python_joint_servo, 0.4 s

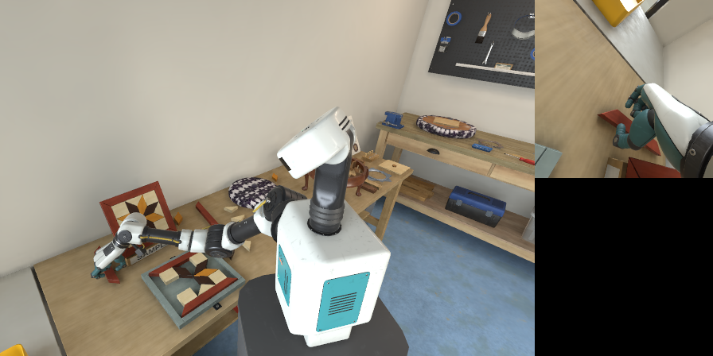R joints 31 30 71 42 -65 -44, 578 -450 30, 10 -18 -98, 88 47 0, 21, tips 17 21 107, 17 72 108, 7 44 74, -10 40 66, -21 39 60. Torso joints 323. Base. Camera 260 405 884, -25 -84 -48, -97 25 7
arm.servo_j([0.536, 0.528, 1.231, 0.736, -1.128, -0.769])
arm.gripper.move(0.021)
arm.move_thumb(0.017, 0.021, 0.107)
arm.move_index(0.017, 0.072, 0.108)
arm.move_middle(0.007, 0.044, 0.074)
arm.move_ring(-0.010, 0.040, 0.066)
arm.move_little(-0.021, 0.039, 0.060)
torso.move(0.323)
base.move(0.000, 0.000, 0.000)

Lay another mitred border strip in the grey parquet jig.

arm.servo_j([0.542, 0.517, 1.184, 0.738, -1.097, -0.798])
arm.move_index(0.017, 0.071, 0.108)
arm.move_ring(-0.010, 0.040, 0.065)
arm.move_little(-0.021, 0.039, 0.059)
